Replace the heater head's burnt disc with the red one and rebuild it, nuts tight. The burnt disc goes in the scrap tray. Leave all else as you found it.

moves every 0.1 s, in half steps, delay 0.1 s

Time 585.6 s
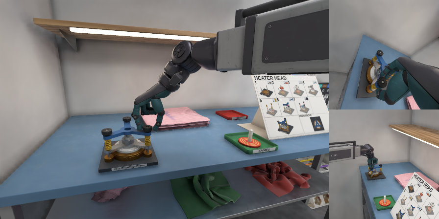C516 R491543355501600498406502534033t515524622i524571623m506572623r492531578l482531569e536491332

R499498503503606501500l500501501
R499498503502610499500
R500498504504612499500
R500498504504612499500
R501498504502612499500
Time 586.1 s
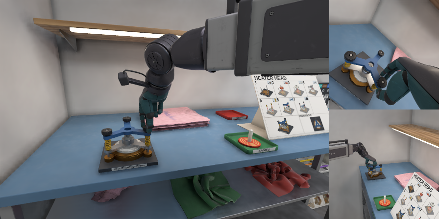C516 R491543355500600498479502598033t515524622i524571623m506572623r492532578l482532570e521491316

R501498504501612497500
R501498504500612496500
R501498504499612496500
R501500504499612498500
R501502504499610498500
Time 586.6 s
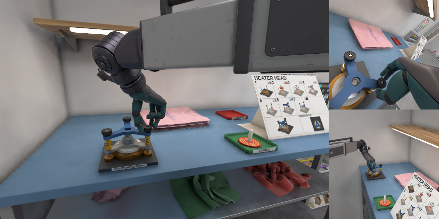C516 R491543355499600500574501567033t515524622i524571623m506572623r492532578l482532570e496491322

R501502502497578497500
R501500504497534497500
hold
hold
Ri500501500m500499500
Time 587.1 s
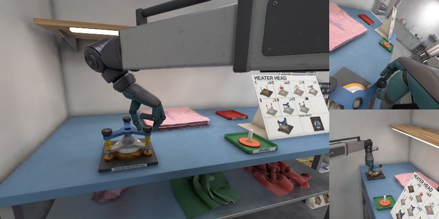C516 R491543355500600500598500518033t515524622i524571623m506572623r492532578l482532570e486491334

Rt500504500i500497500m500495500
Rt500505500i500496500m500495500
Rm500495500
Rt500499500i500496500m500496500
R503500501i500496500
Rt500501499i500499500m500499499
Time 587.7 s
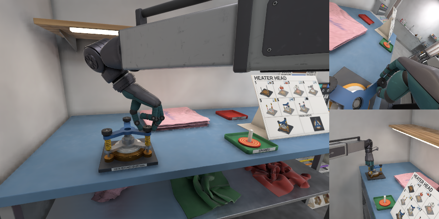C516 R491543355500600500598500518025t515527622i524567623m506566623r492532578l482532570e486491334

Rt501507498i500499499m500496498r500499498l501500499
R501500502500498500500t501510498i500499499m500495498r500499496l501499496
R501500502501466502500l502499496
R501500502501422502500i499498500r500499496l502499496
R501500502500398500500t501509498i499496500m500494498r500499496l501499496
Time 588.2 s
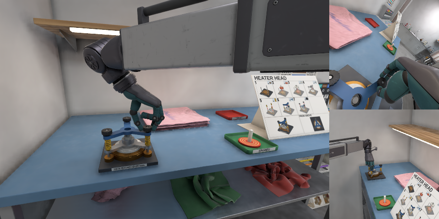C516 R491544355500600500594501535022t515528622i524566622m506565623r492531575l483531566e487491332

R501500502500390500500t500510497i499495499m500493498r500499496l501499496
R501500502501388502500t500512496i500494499m500492497r500499496l501499496
R501500502503388501500t500514495m500492497r500499496l501500496
R501500502503390501500t501516495i499493499m500491497r500499496
R501500502501390502500r500499496l500500498
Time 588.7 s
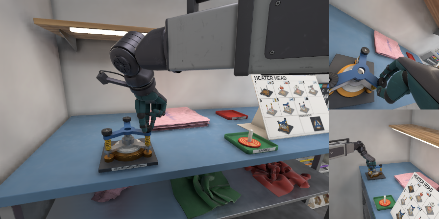C516 R491544355501600499518500598021t515529621i524565623m506565623r492529569l484530560e508491316

R501500502499388503500r500499496l500500498
R502500499499388503500r500500496
R502500499500390504500
R503500501500394504500
R503500501499394503500
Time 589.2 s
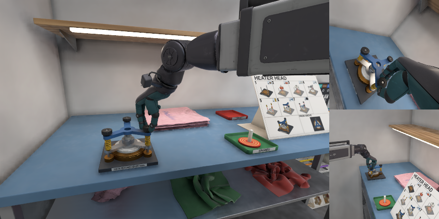C516 R491543355501600500425501566021t515529621i523565623m506565623r492528565l483530557e531491322

R503500501498390501500
R503500501496388501500
R503500501496388501500
R503500501496388501500
R503500501496388501500
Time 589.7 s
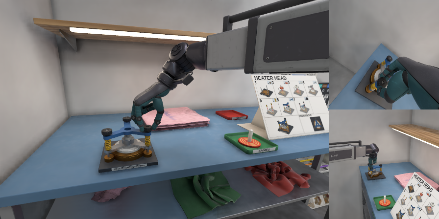C516 R491543355501600502405501470021t515529622i523565623m506565623r492528565l483530557e534491345

R503500501496388500500
R503500503497388499500
R503500503497388499500
R503500503497388497500
R503500503497418497500
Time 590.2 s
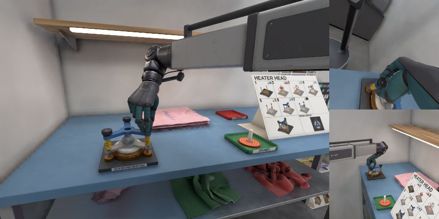C516 R491543355499600501478501403021t515529622i523565623m506565623r492528565l483530557e514491364

R501498502497462497500
R503498501499490498500
R503500501t500513496i499495499m499492497r499501498l500501500
Rt499510497i500496499m499494498r499500498
R503500501499502498500t500505499i500498500m500497499r500500499
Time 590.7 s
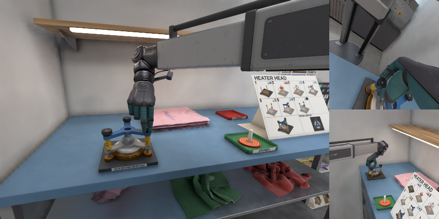C516 R491543355499600500505500400021t515529622i523565623m506564623r492529564l483531556e504491365

R503500501500504500500t501500500i500499500m501500500r501500501l500499501
Rt501500500i500501500m501501500l500499500
Rt501500500
Rt500500499i500502500m500501500l501500500
Rt500499500m500502500
R503498501500530500500t500496500i500504500m500505500
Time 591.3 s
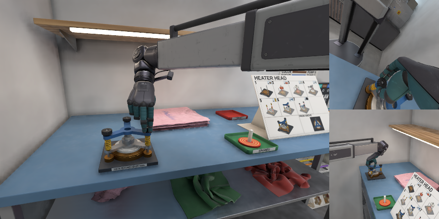C516 R491543355500600500503500400025t515527622i524567623m506566623r493529565l483530556e505491365

R503496501500574500500t500495500m500505500
R503496501500602500500t500497500i500503500r499500501l500500502
R500498500498610501500t501500500r499500505l500499505
R500498500499612503500t500501500r499499506l499501507
R501498502501612502500r499502508l499501506
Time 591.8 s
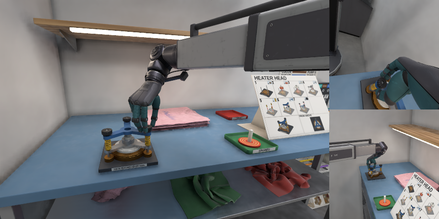C516 R491543355501600500441501419034t515523622i524571623m506572623r492529567l483530559e521491361

R503500501501612502500l499502508
R501500502501612502500r499502505l500502507
R501498502501612502500r500501503
R501498502503612501500
R501498502503610501500l500500502
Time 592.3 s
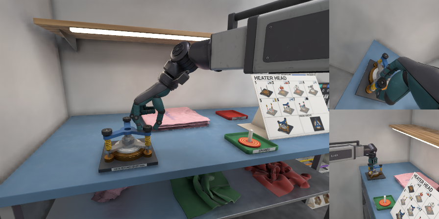C516 R491543355501600499401501510033t515523622i524571623m506572623r491531577l482532569e535491339

R500498500503608501500
R501498502503608501500
R499498503503608501500
R500498504504610499500
R500498504504612499500
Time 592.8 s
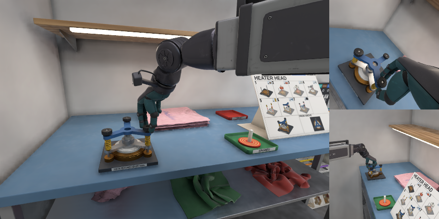C516 R491543355500600498456502590033t515523622i524571623m506572623r492531578l482532570e527490318

R500498504502612499500
R501498504501612497500
R501498504501612497500
R501498502499612498500
R501500502499612498500
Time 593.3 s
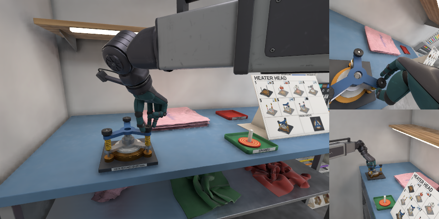C516 R491543355499600500555501584033t515523622i524571623m506572623r492531578l482532570e502491318

R501502504497612497500
R501502504497586497500
R501500504499542496500
R501500502499512498500
hold
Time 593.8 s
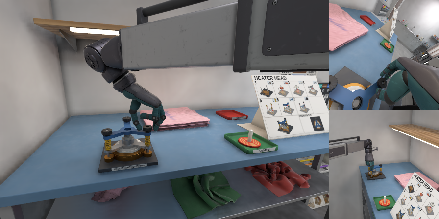C516 R491543355500600500598500519033t515523622i524571623m506572623r492531578l482532570e486491334

hold
Rt500503500i500495500m500495500
Rt500505500i500494500m500494500
Ri500494500m500494500
Rt500504500i500496500m500496500
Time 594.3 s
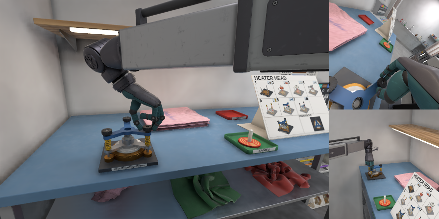C516 R491543355500600500598500518025t515527622i524566623m506567623r492531578l482532570e486491334

Rt500500499m500498499
Rt501507498i499495499m500495498r500500498l501500499
Rt501514496i499492499m500492497r500499496l501499497
Rt502518494i499490498m499490496l502499496
R501500502498476501500r500499496l502499496
R501500502498432501500t502518494i498490498m499489496r500499496l502500496
R501500502501400502500r500499496l501499496
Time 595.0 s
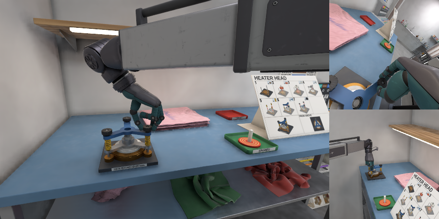C516 R491544355500600500597500525020t515529621i524562623m506565623r492530574l483531566e487491333

R500500500503388501500r500499496l501499496
R500500500503388501500t500517494r500499496l501499496
R502500499500388500500r500499496
R502500499500388500500t500518494i499492498r500499496l500501498
R502500499501388502500r500499496
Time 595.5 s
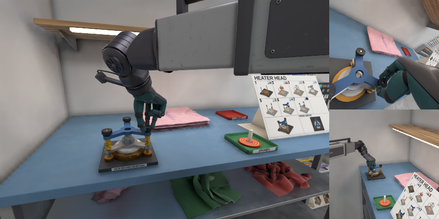C516 R490543355501600499532501595019t516529621i524562623m505564623r492529569l484530560e507491317

R502500499501388504500
R504500499499388503500r500500497l500501499
R504500500499390503500
R504500500499392503500
R504500500499394503500
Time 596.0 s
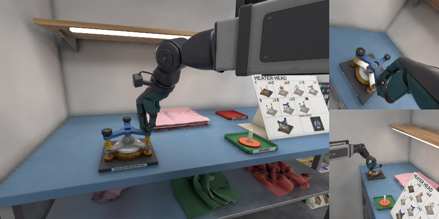C516 R490543355502600499435501576019t516529621i524562623m505565623r492528565l483531557e530491321

R503500503499392503500t500517494r500501498
R503500503499388503500
R503500503497388503500
R503500503496388501500
R503500503496388501500
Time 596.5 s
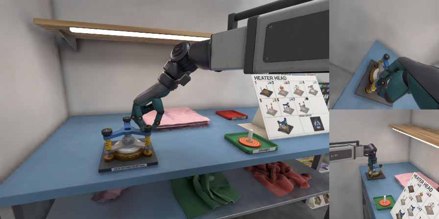C516 R491543354501600501401501485019t516529621i524562623m505565623r492529564l483531557e534491344

R503500503498388501500
R501500504497388499500
R501500504497388499500
R501498504497388499500t499517494
R501498504497408499500
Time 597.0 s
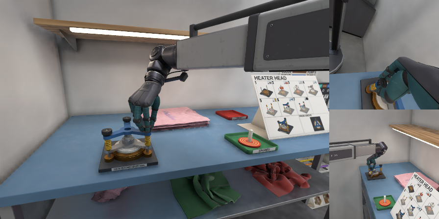C516 R491543355499600501463501407019t516529621i524562623m505565623r492529564l483531557e515491363

R501498504499452496500
R501498502499486498500
hold
Rt498512497i499495499m501493498
Rt499507498i499497499m501496498
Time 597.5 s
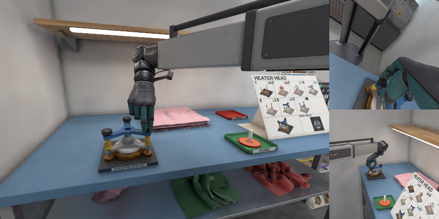C516 R491543355499600500505500400019t515529621i524562623m505565623r492529564l483531557e504491365

R501500502500502500500t500501500i500499500m500499500r500500499
R501500502500504500500t500500499i499500500m499500500r500500501
Ri500501500m499500500r499500500
Rt500499500m500501500r500500499
Rt500499500i500501500r500500499
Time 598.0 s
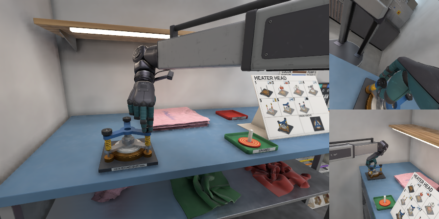C516 R491543355500600500503500400023t516527621i524564623m505566623r492529565l483531557e505491365

R501500502500520500500t500496500i500504500m500505499
R501498502500564500500t500495500i500510499r500500504l500499505
R503496501500598500500t500497500i500510499r499501509l500499507
R504496500498610501500t499500500i500504499m501501500l500500506
R503498501499612503500i500499500r499501505l500501504
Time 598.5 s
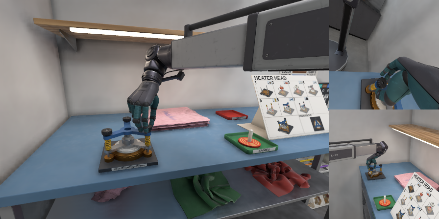C516 R491543355501600500453501412035t516522622i524574623m506571622r492529571l483530562e515491364

R501498502501612502500r500501503
R503498501501612502500r500501503l500502507
R503500501501612502500r500501504
R503500501501610502500l500500504
R501500502503610501500l500500502
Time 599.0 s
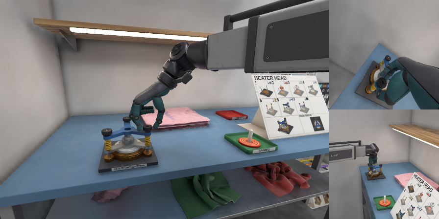C516 R491543355501600499400501496033t515523622i524572623m507571623r492531578l482532569e534491345

R501500502503610501500
R500498500503608501500
R501498502502608499500
R501498502502608499500
R500498504504610499500
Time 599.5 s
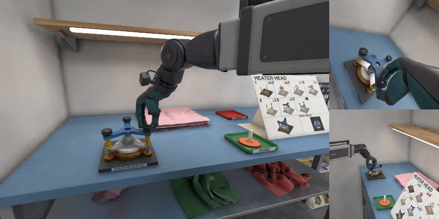C516 R491543355500600498443502582033t515523622i524572623m507571623r492531579l482532570e531490322

R500498504504612499500
R500498504502612499500
R501498504501612497500
R501498504500612496500
R501498504499612496500
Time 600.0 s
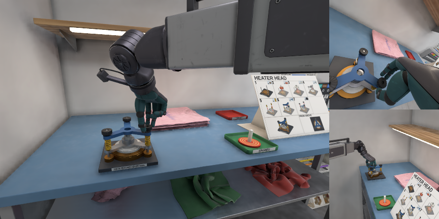C516 R491543355499600499542501591033t515523621i524572623m507571623r492531579l482532570e508490316

R503500503499612498500
R503502503499612498500
R501502504499594496500
R501500504497552497500
hold
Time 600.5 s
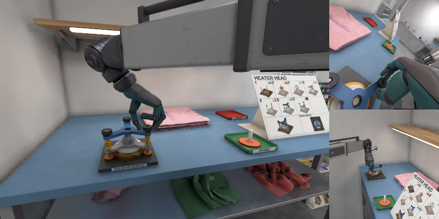C516 R491543355499600501598501520033t515523621i524572623m507571623r492531579l482532570e487491332

hold
hold
Rt500502500i500498500m500498500
Rt500504500i500496500m500496500
Rm500496500
Rt500504500i500496500m500496500
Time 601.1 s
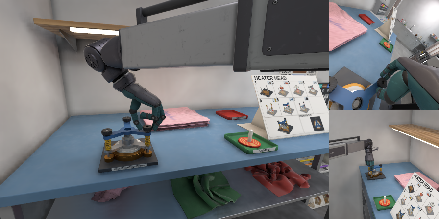C516 R491543355500600500598500518028t515526621i524569623m507569623r492531579l482532570e486491334

Ri500496500m500496500
Rt500499500m500499500
Rt501505499i499499500m500498499r500500498
Rt501512497i499496499m499495498r500499496l501500497
Rt502518494i499494498m499492497l501499496
Rt501514495m499493497r500499496l502499496
R503500501500484500500t501511497i499495499m500493498r500499496l501499496
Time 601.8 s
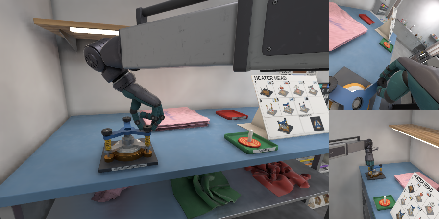C516 R491543355500600500598500518021t515529621i524564623m506566622r492530576l483531567e486491334

R503500501500440500500r500499496l501499496
R503500501500404500500t500511497r500499496l501499496
R501500502500390500500t500514496m500493498r500499496l501500496
R501500502503388501500t500516495i499494499r500499496
R501500502503388501500t500517494i499493498m500492497r500499496l500500498
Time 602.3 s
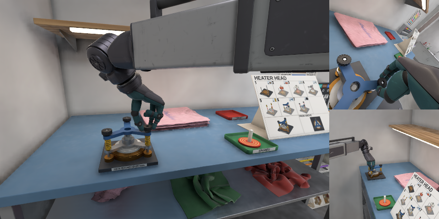C516 R491543355500600499571501570020t516529622i523564623m506565623r492529571l484530561e496491322

R503500501501388502500r500499496l500500498
R503502501501388502500r500500496
R503500501501388502500l500501499
R502500499501388502500
R503500501500390504500
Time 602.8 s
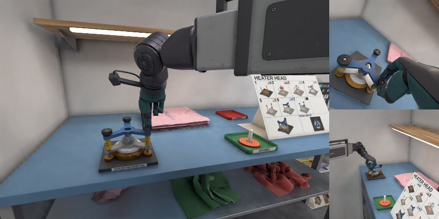C516 R490543355501600499475501597020t516529621i523564622m506565623r492528566l484530557e522491316

R503500501500392504500t499516495m500491497r500501497
R503500503499392503500
R503500503499390503500
R503500503499390503500
R501500504499388503500
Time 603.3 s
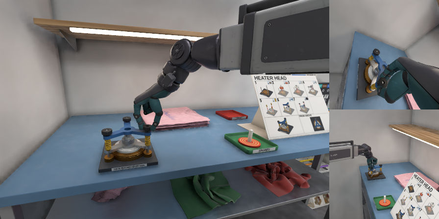C516 R491543355501600500404501529020t515530621i523564622m507565623r492529564l483531557e536491333

R501500504496388501500
R501500504496388501500
R501500504498388501500
R501500504497388499500
R501500504497388499500
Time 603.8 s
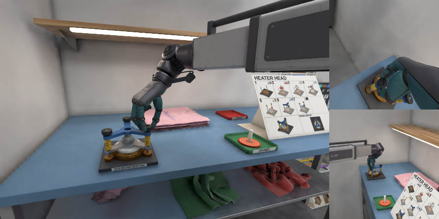C516 R491543355500600501426501433020t514529622i523563622m507565623r492529564l483531557e526491357

R501500504497388499500
R501500504497402499500
R501500502497442497500
hold
hold
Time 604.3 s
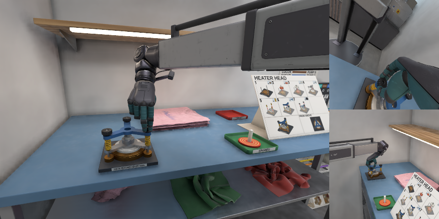C516 R491543355499600500503500400020t514529622i523563622m507565623r492529564l483531557e505491365

R501500502500502500500t501515495i500495499
R501500502500504500500t500507498i500498500m500496499r500500499
Rt500499500i499500500m500501500r500500501l500500501
Ri499500500r499500500l499500500
Rt500499500i500501500m500501500r500500499l500500499
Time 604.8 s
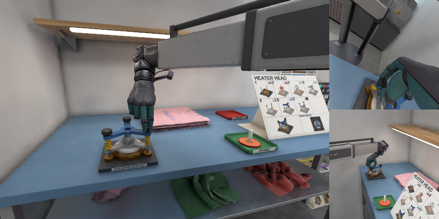C516 R491543355500600500503500400023t515528622i523564623m507566623r492529565l483531557e505491365

R501500502500508500500i500501500r500500499l501500500
R501498502500546500500t500498500i500502500m500502500l501500500
R502496499500586500500t500496500i500504500m500504500
R502496499500606500500t500497500m500503500
R503498501501612502500r500500501l500500502
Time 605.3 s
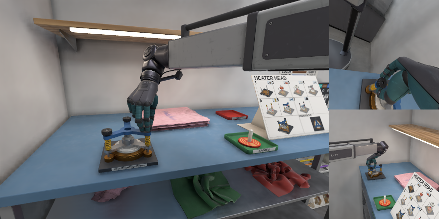C516 R491543355501600500461501408029t515525622i523568623m507570623r492529564l483531556e513491364

R503500501499612503500i500501500m500501500r500500503l500499505
R502498499499612503500i500501500r499501509l500500506
R501498502501612502500i500501500l500501510
R501500502503612501500i500501500
R503500501503612501500i500501500r500502504l500501506
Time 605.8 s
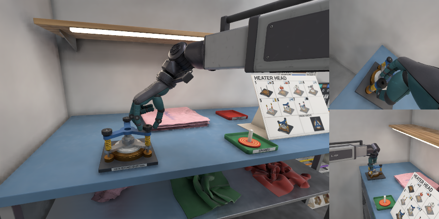C516 R491543355501600499401501487032t515524622i523570623m507571623r492530573l483531565e533490347

R503498501503610501500r500501503l500501505
R501498502503608501500l500501502
R499498503503608501500r500500501l500501502
R499498503503608501500
R501498502502610499500
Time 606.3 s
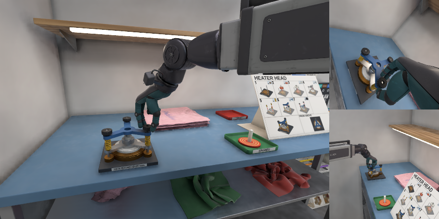C516 R491543355500600498437501578032t515524622i523571623m507571623r492531578l482532569e532490323

R501498504504612499500
R500498506503612497500
R500500504501612497500
R501500504501612497500
R503498503501612497500
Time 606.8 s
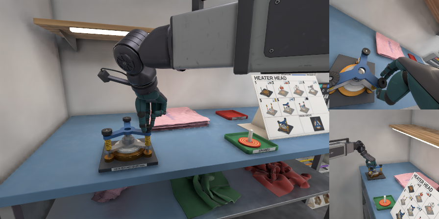C516 R490543355499600499534501594032t515524622i523571623m507571623r492531578l482532570e510490316

R503498503499612498500
R501502504499612496500
R501502504497606497500
R501502502497570497500
hold
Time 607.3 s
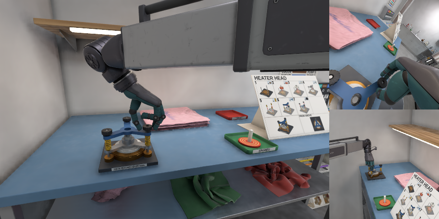C516 R491543355499600500597501523032t515524622i523571623m507571623r492531578l482532570e488491331

R503498501499504498500
hold
Rt500501500i500501500m500498499
R501500504t500505500i500497500m500494499
Rm500495500
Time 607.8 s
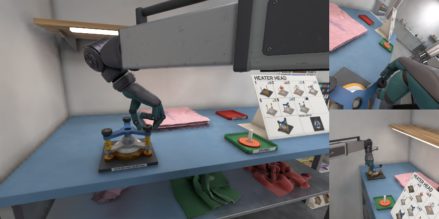C516 R491543355500600500598500518031t515524622i523571623m507570623r492531578l482532570e486491334

Rt500504500m500496500
Rt500499500i500497500m500497500
Ri500497500m499500500
Ri500497500
Rt501503499i500501500m500499499
Rt501510498i500498500m500495499r500500498l500500499
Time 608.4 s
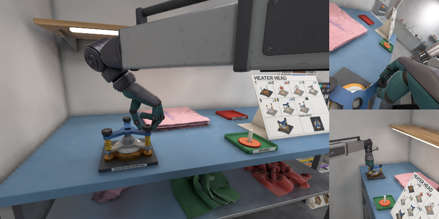C516 R491543355500600500598500518025t515526622i523566623m506566623r492531578l482532570e486491334

Rt502516496i499495499m500492498r500499496l501499496
R501500502500496500500t502518494i499493498m499490497
R503500501500460500500t502518494i499493498m499489496r500499496l502499496
R503500501499416503500r500499496l502500496
R503500501501394502500t500515495i500494499m500490496r500499496l501500496
R501500502502388499500t500517494r500499496l501499496
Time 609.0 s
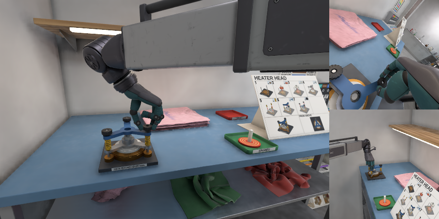C516 R491543355500600499588501547020t516529622i523564622m505564623r492530573l483531564e490491327

R501500502502388499500r500499496l500499496
R501500502501388502500t499518494r500499496
R503500501501388502500r500499496l500500498
R503500501501388502500r500500496
R503500501501388502500
